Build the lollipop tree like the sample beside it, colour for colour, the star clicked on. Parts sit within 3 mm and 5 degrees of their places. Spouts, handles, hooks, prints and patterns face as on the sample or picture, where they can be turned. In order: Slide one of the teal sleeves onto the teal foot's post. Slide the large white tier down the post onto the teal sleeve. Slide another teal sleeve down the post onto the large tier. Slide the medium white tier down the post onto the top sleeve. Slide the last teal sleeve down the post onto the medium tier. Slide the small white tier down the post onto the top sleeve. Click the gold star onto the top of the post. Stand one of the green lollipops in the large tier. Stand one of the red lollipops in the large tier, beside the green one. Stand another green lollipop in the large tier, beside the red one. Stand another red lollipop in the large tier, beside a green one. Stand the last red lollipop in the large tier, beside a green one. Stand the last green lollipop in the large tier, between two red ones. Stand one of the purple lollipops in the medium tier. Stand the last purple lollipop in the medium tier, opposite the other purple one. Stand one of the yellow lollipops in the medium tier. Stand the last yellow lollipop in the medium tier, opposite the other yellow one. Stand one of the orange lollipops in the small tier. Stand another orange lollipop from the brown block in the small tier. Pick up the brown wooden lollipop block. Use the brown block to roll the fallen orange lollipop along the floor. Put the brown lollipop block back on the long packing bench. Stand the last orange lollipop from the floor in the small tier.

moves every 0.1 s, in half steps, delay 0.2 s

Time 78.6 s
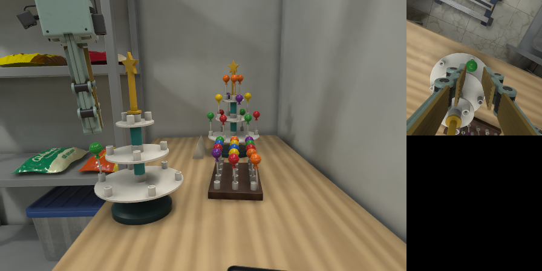C513 R440517389507600505470498595032e410333329

R567512591498484501500
R584520571499484498500
R602524547499484498500
R608524520502484499500
R613524500503484497500
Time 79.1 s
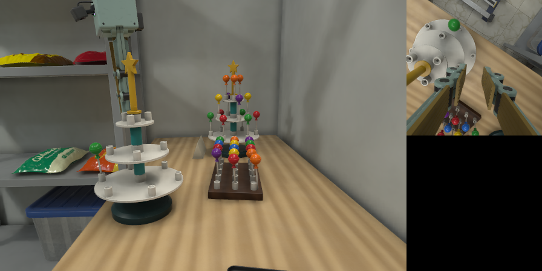C513 R458517410505600501455502589032e421347338

R614524483503484497500
R611524473501486498500
R611524467499486496500
R607526466499486496500
R603532467499486496500
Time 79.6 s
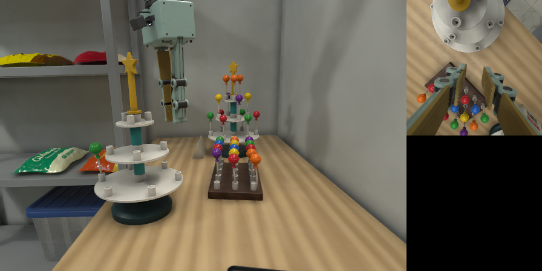C513 R484522409504600501444501583032e436355337

R600542466499486496500
R582548473499488496500
R559550480499490496500
R532542488499492496500
R513532496
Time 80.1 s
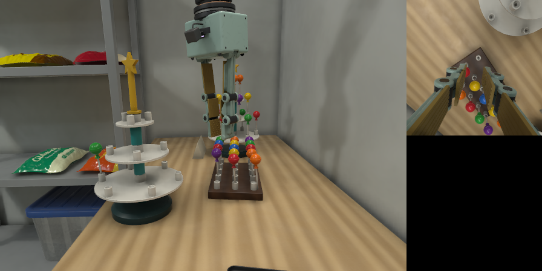C513 R512533400504600499433503575032e455369334

R504514499501498496500
hold
hold
hold
R501510502
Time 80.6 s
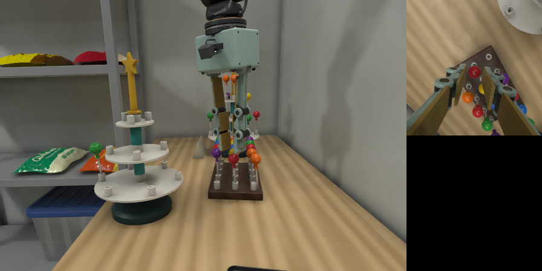C513 R515538399505600499431504572032e456371335

R501518502
R501526502
R500528500
R500522500
R500514500
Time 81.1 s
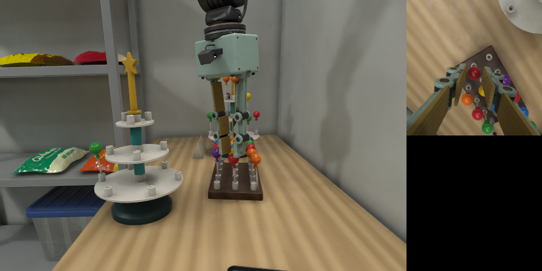C513 R515542399505600499431504572032e457374336

hold
hold
hold
R500500500500498500492
hold
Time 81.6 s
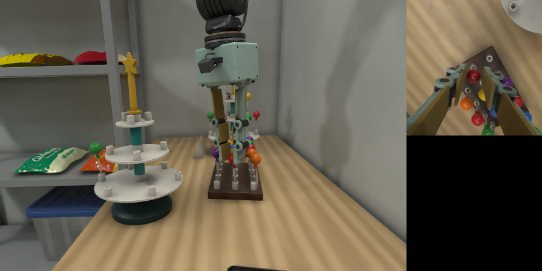C513 R515545399506600499431504572032e457375337

R500502500
hold
hold
hold
R500464500
R494432495
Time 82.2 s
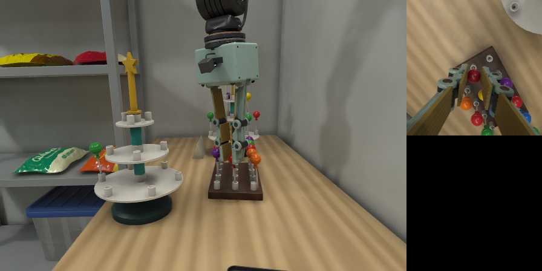C513 R515545399506600499431504572025e457376337

R472428469501500502500
R449458440501500504500
R436474425
R432472420501502504500
R432474420
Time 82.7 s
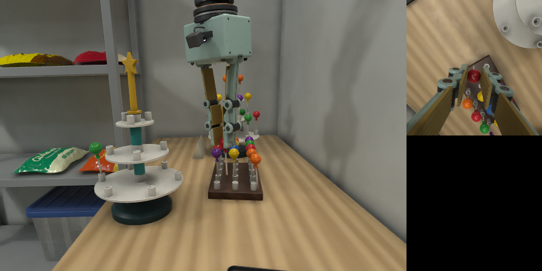C513 R506532389505600501430503572025e451358328

R432476420498500507500
R428476426498500507500
R427476430498500507500
R418476437498500507500
R412476445498500507500
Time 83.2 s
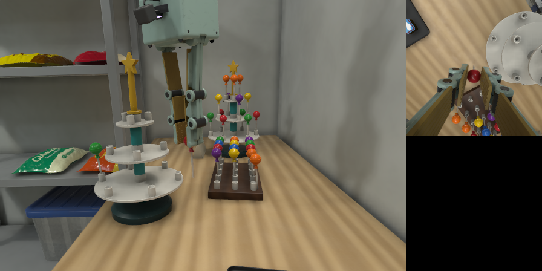C513 R488525369503600504431500572025e443341317

R406476464498500507500
R401478484498500507500
R399486505498500507500
R404498521500500508500
R427518528
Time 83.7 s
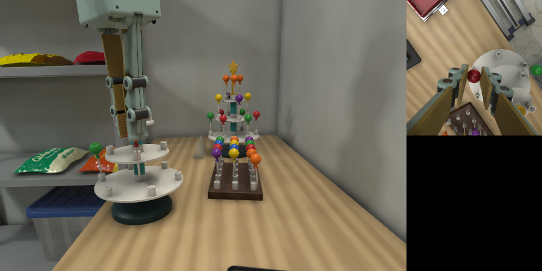C513 R463519361501600505431497572025e429330313

R452536523500500506500
R478536517
R495526510
R499512504501500504500
hold
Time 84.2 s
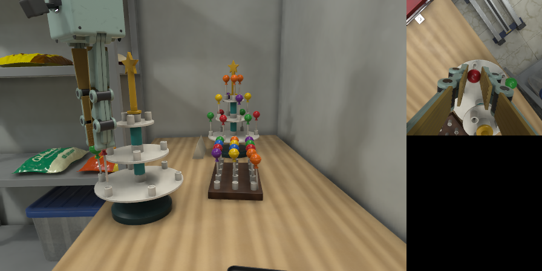C513 R451526366498600504431495572025e426334321

hold
hold
hold
R499504498501500498500
R500506500501500496500
